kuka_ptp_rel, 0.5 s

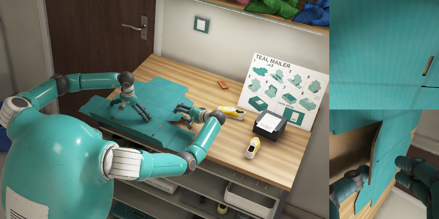R joints 57 31 -2 52 90 -81 -95, 637 -175 924, 24 86 -45, -22 50 84, 30, tips 0 -25 146, 12 21 146, -12 22 147. L joints 80 30 -59 78 -117 91 151, 557 52 882, 17 2 -98, -1 100 2, 126, tips 0 102 126, 12 -102 129, -12 -103 128. Torso joints 471. Base. Camera -825 -768 2261, 70 32 -64, 46 -89 6

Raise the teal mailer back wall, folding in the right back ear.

R: PTP_REL {A1 0.40, A2 0.05, A3 0.01, A4 -0.40, A5 0.02, A6 -0.06, A7 -0.13}
R: GRIP(26.0)
R: SET_thumb({thumb_x 0.0, thumb_y 2.0, thumb_z -1.5})
L: PTP_REL {A1 -0.70, A2 -0.50, A3 -0.62, A4 -1.08, A5 -0.74, A6 -1.29, A7 -0.56}
SET_torso({t1 -0.9})
